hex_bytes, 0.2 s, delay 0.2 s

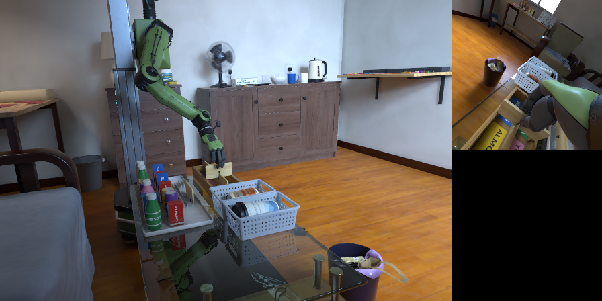R -45 374 1262, 6 100 1, 44 -2 -90, 2, tips 15 38 125, 24 55 125, 6 53 124, -11 43 55. Base. Camera 903, -1 24 97, 100 4 0

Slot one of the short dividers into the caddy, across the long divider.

7FF800812800800800FFF800800800800800800800800800800800800800800800
